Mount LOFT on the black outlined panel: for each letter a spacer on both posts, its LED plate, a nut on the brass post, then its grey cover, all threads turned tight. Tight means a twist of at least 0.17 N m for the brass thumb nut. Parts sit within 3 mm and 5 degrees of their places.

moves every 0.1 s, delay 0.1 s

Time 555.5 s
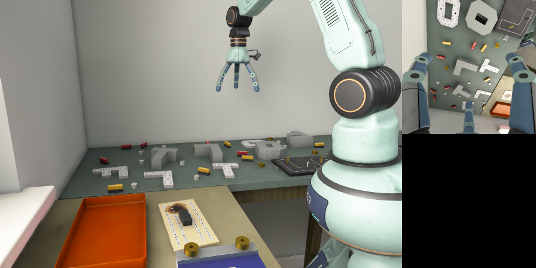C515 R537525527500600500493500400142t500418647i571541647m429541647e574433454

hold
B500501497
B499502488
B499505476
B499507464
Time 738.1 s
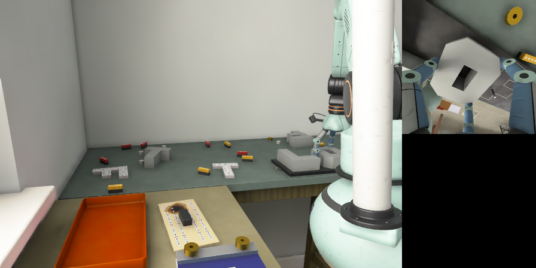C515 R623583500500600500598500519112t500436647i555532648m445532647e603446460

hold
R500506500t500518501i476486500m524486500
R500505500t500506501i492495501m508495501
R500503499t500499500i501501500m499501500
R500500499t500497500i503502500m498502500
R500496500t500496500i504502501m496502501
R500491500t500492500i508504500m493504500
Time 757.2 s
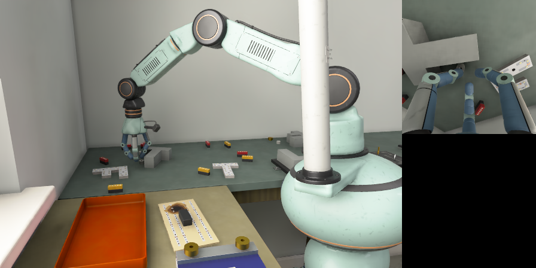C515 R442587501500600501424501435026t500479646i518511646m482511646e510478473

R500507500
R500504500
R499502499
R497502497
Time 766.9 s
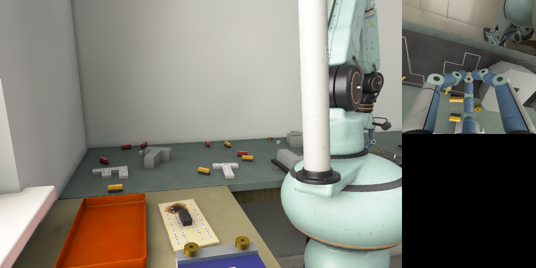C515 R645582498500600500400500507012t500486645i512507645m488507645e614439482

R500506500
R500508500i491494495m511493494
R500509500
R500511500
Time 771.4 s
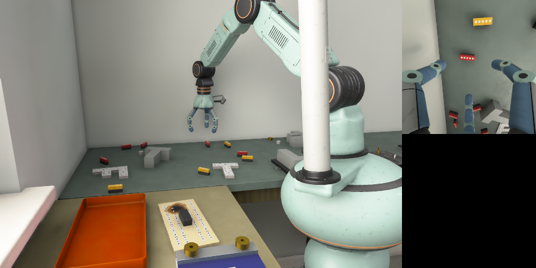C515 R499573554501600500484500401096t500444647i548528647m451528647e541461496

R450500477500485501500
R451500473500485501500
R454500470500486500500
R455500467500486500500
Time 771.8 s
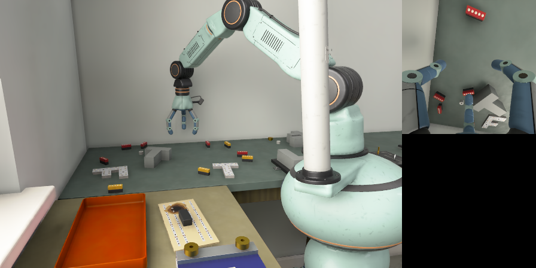C515 R477573544501600500506500400096t500444647i548528647m451528647e530466491

R457501464500485501500
R459500462500485501500
R461500460500486500500
R464500458500486500500
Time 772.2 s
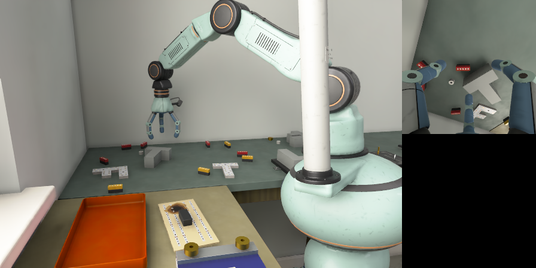C515 R459573528501600501528501404096t500444647i548528647m451528647e521470484

R466500457500485501500
R468500456499485501500
R468500454499486500500
R470502454500486500500
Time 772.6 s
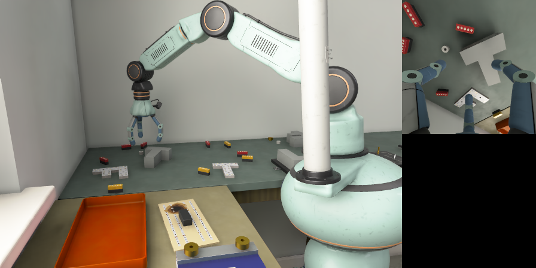C515 R443573509500600501549500413096t500444647i548528647m451528647e514473475

R472505452500485500500
R474511452500486501500
R476517455499487501500
R482523466499490500500
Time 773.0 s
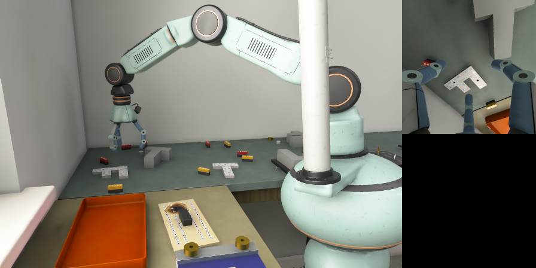C515 R431576488500600501566501425096t500444647i548528647m451528647e507479465

R490526479500494500500
R495522489500497501500
R498515496
R500508499
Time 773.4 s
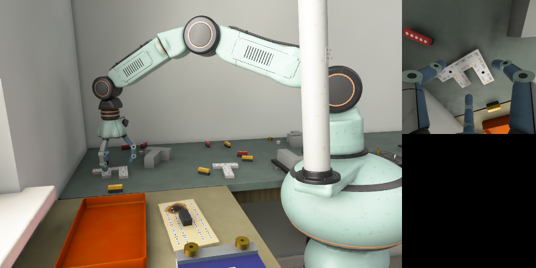C515 R427586480500600501572501431096t500444647i548528647m451528647e503485463

hold
hold
R500507500
R500513500
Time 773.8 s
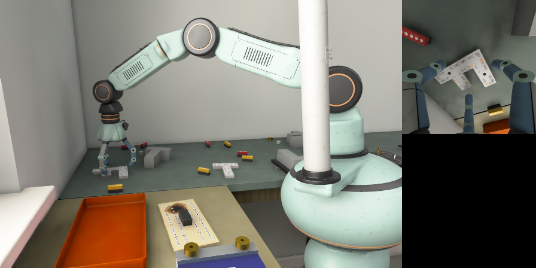C515 R427587480500600501572501431096t500444647i548528647m451528647e503486463

R500513501
R500508501
hold
R500502500
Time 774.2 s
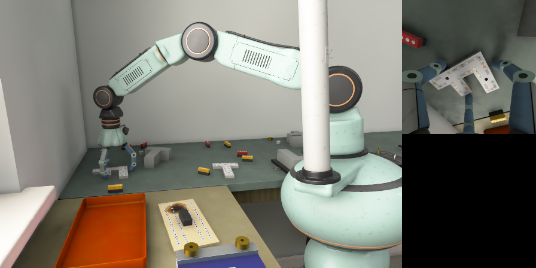C515 R427592480500600501572501431096t500444647i548528647m451528647e502488463

hold
Ri501501500
Rt500506500i496498500m504498500
hold
Rt500504500
Rt500504500i496498500m504497500
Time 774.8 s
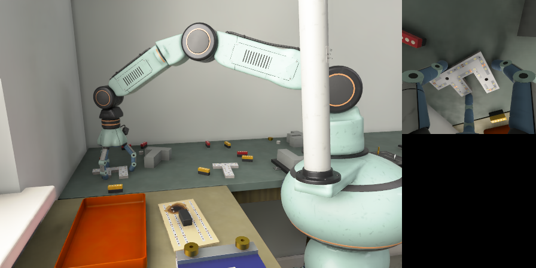C515 R427592480500600500572500431090t500449647i547527647m453527647e502488463

R500502500t500504500i495498500m504497500
Ri495498500m504497500
Rt500502500i495497500m505498500
Rt500499500m501500500
Rt500502500i497498500m503498500
Rt500507499i493496500m508495500
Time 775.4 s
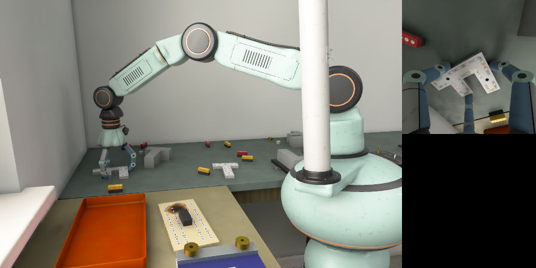C515 R427592480500600500572500430082t500454646i543525646m456526646e502488463

Rt500511499i487492499m514492499
Ri486492498m515492498
hold
R500501500
R500499500i489494499m512492499
R500494500t500508498i490494499m510493499
R501487501i491495499
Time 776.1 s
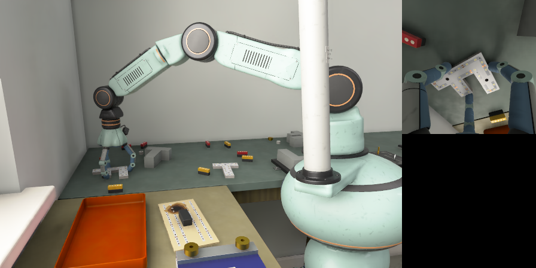C515 R427592480500600501572500430080t500454647i542524646m457526646e503488463

R504478504500503500500t500507499m509493500
R509471508500507500500m509493499
R520469516500515500500t500508499m510493499
R531471525500523499500t500509499i490494499m512493499
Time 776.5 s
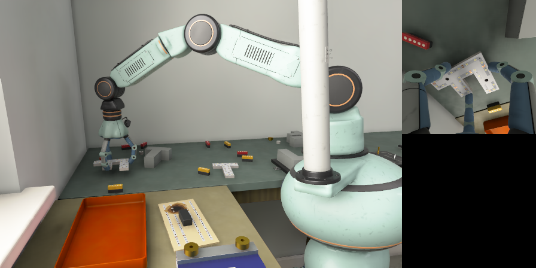C515 R430581482499600501567501425081t500454646i541524646m456525647e507478464

R539478531500529499500t500510499i489494499m512492499
R541489532500530500500
R543495531500531500500
R545498530500532499500
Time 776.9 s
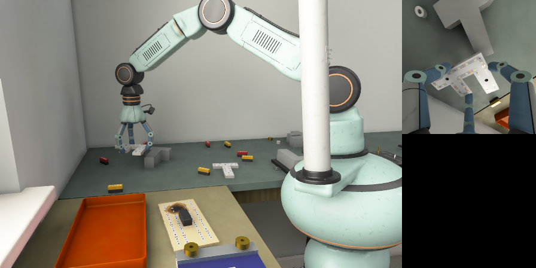C515 R447574496499600501529501404080t500454647i541524646m456525647e519464471

R546499529500532499500t500509499i491494499m511493499
R548500528500532500500
R549500527500532500500
R549500525500532499500
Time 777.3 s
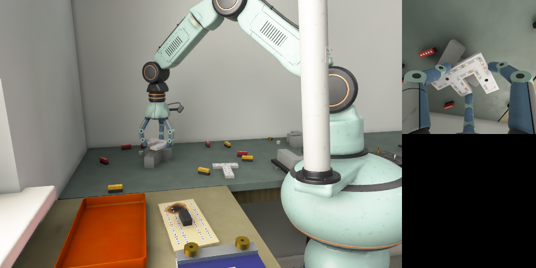C515 R468573508499600501481501402080t500454647i541524646m456525647e530455476

R549500523500532499500
R550500521500532499500
R552499520500532500500
R550499518500531500500
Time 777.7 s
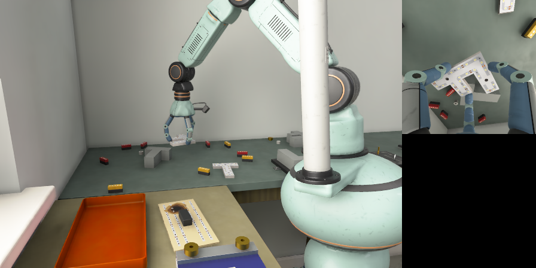C515 R489573517500600501437500422080t500454647i541524646m456525647e540448479

R553500517500532499500
R553500515500532499500
R552500512500531499500
R554500511500532499500
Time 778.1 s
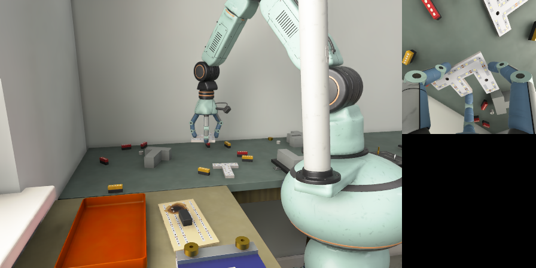C515 R512573524500600501408500461080t500454647i541524646m456525647e551443481

R555500509500532499500t500508499i492495499m510492499
R554500507500532500500
R554500506500532500500
R554500504500532499500
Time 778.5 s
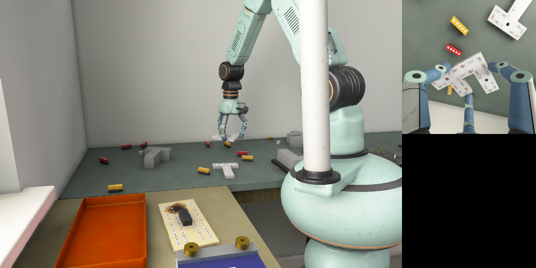C515 R536573528499600500400499509080t500454647i541524646m456525647e561439482

R554499503500531499500t500509499i491494499
R555499501500532499500
R554500499500532499500
R554500498500532499500
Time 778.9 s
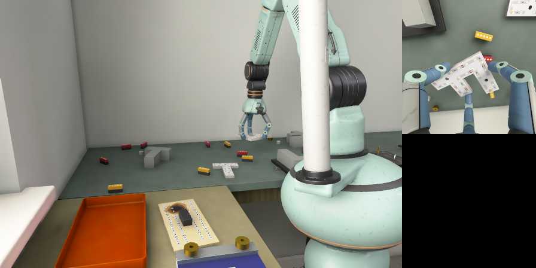C515 R560573528500600500416499554080t500454647i541524646m456525647e571436482

R554500497500531499500
R553500495500531499500
R553500494500531499500
R554500493500531499500
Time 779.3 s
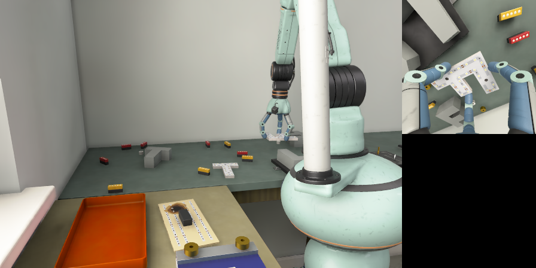C515 R584573526500600500451500587080t500454647i541524646m456525647e580435482

R554500491500531499500
R555500489500533499500
R554500489500532499500
R554500488500532499500
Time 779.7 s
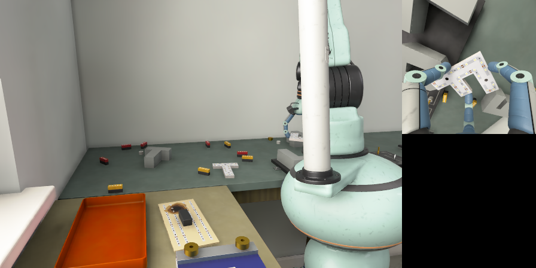C515 R608573521500600501498499600080t500454647i541524646m456525647e590435482

R553500487500532499500
R553500486499532500500
R552501485499531500500
R552502484500531499500
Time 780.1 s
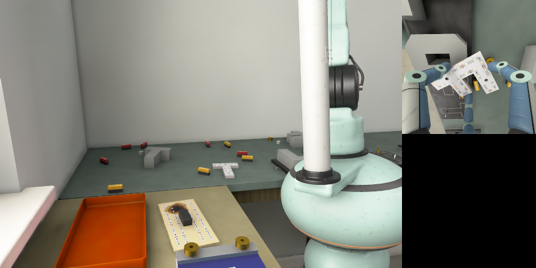C515 R630573515499600500545500590080t500454647i541524646m456525647e602436482

R543505486500526498500
R534509488499521499500
R520511494499512499500
R509511498500505499500
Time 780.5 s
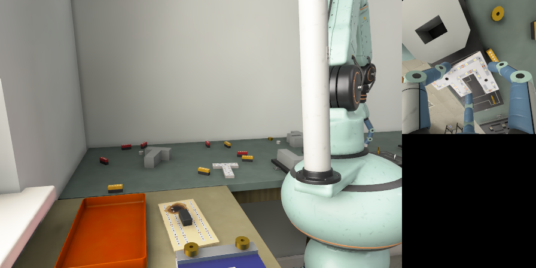C515 R647576509500600500574500568080t500454647i541524646m456525647e612439483

R502506500
hold
hold
R499504500
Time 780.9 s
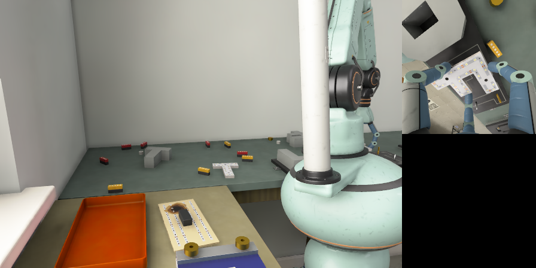C515 R649578509500600500575500566080t500454647i541524646m456525647e613439484

R498507501499499500500
R498507501
R500505501
R500504500
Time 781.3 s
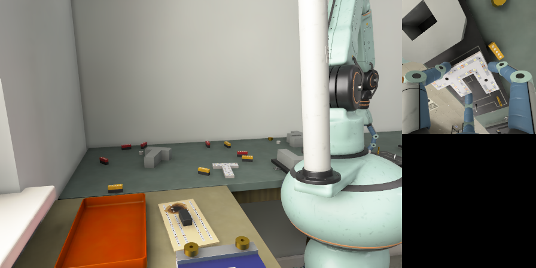C515 R648580509500600499574500567080t500454647i541524646m456525647e614441486

R500505500
R500505500
R500506500
R500507500
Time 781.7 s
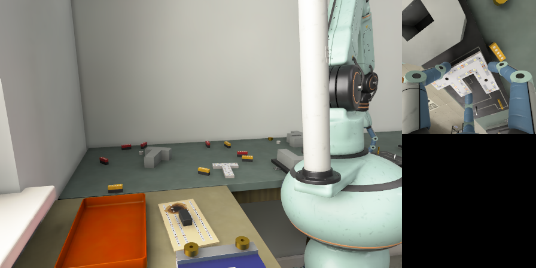C515 R648583509500600499574500567080t500454647i541524646m456525647e615442487

R500508500
R500505500
R500502500
hold
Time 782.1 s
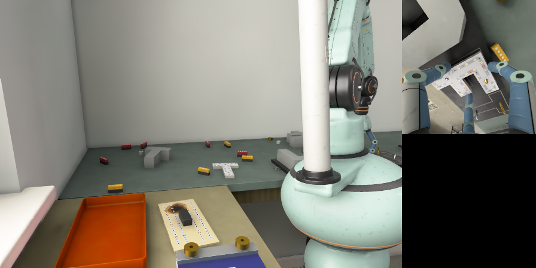C515 R648585509500600499574500567080t500454647i541524646m456525647e617444489

hold
R500499500t500507499i494496499m508494499
R500498500t500502500i498499500m503498500
R500495500t500499500i501501500m499501500
R500493500t500497500i503502500m497502500
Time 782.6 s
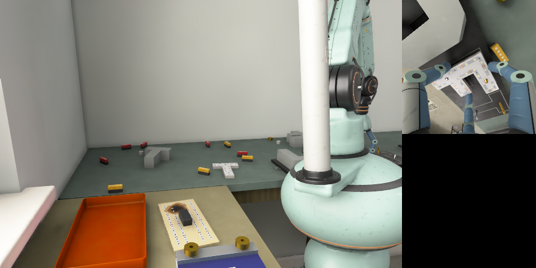C515 R648584509500600499574500567083t500452647i542524646m455525647e616443488

R500491499t500496500i503502500m497502500
R500490499
R500494500t500497500m501500500
hold
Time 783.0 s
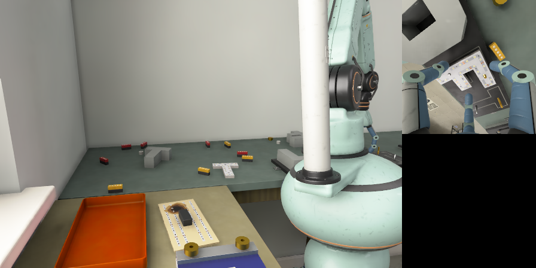C515 R648581509500600499574500567089t500449647i545526646m453527647e614441486

hold
hold
R498495502500497500500t500512500i490494500m510494500
R496491504500492500500
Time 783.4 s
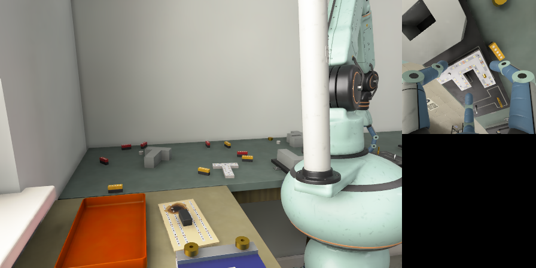C515 R648580509500600499573500568084t500450647i543525647m456525647e614441485

R492490506500484500500t500512500i490494500m510494500
R488493509500478500500t500512500i490494500m510494500
R485496512500473500500t500512500i490494500m511494500
R484497513500470500500t500513500i490494500m511494500
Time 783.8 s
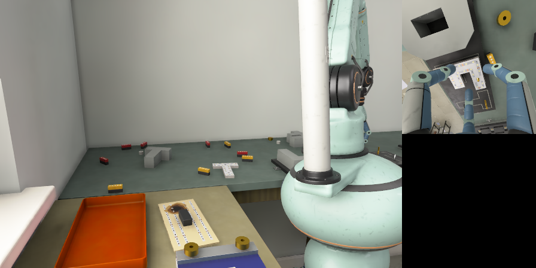C515 R643577513501600499549500587052t500467647i530517647m469518647e609439485

R484498513500469501500t500506500i494497500m509495500
R483499514500468501500t500504500i496497500m505497500
R484500513500469500500t500503499i498499499m502499499
R483500513500468500500t500506498i494496498m505497498
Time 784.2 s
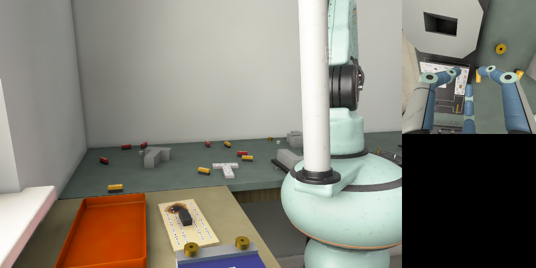C515 R636576519501600499503501600036t500475647i523513646m478513647e605439486

R483500513500468500500t500502499i498499499m503498499
R483500514500468501500t500504499i495497498m506496498
R483501514500469501500t500497501i501501501m499501501
R484503514501469500500t500497501
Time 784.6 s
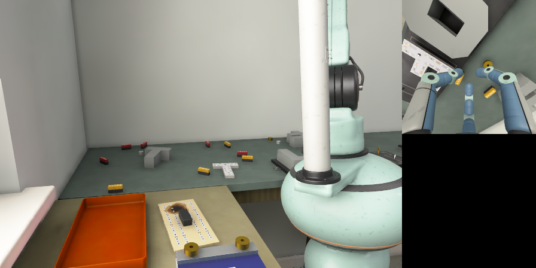C515 R629576525500600499457501590027t500479646i519511645m482510645e601440489

R484505513501469500500i502501502
R484509513500470500500
R487513510500476500500m499500500
R491516508500482501500
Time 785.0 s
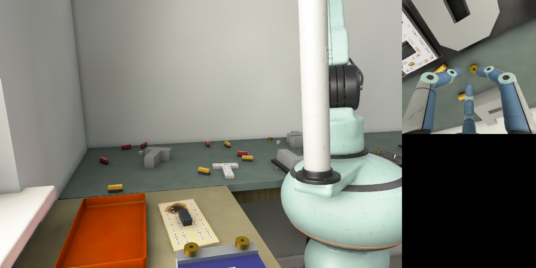C515 R622580530501600500423501564033t500476646i522512647m479512646e598442493

R495515504500490501500
R498512502501496500500
R499506500
R500502500500500500500
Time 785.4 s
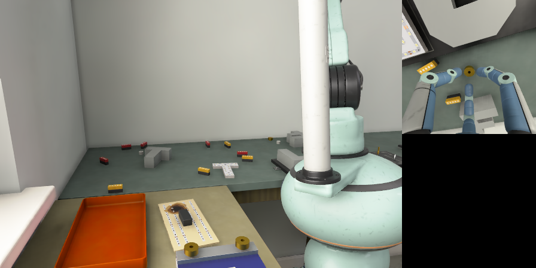C515 R621585532500600500417500556033t500476646i522512647m479512646e599445497

hold
hold
R500508500
R500515499
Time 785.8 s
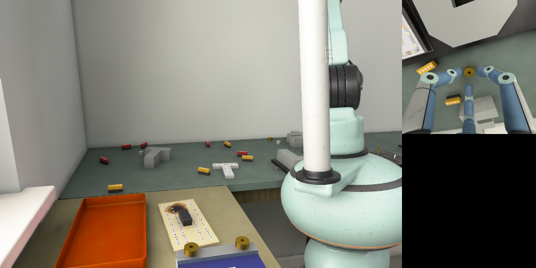C515 R621587532500600500417500556033t500476646i522512647m479512646e599446498

R500514500
R500509500
R500504500
hold
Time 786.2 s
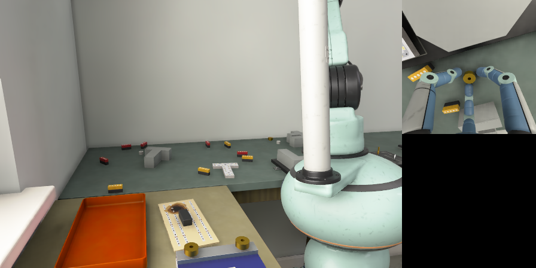C515 R621591532500600500417500556033t500476646i522512647m479512646e600449501

hold
Rt500505500i495497500m504498500
hold
Rt500505500i495497500m504498500
Rt500501500i498499499m501500500
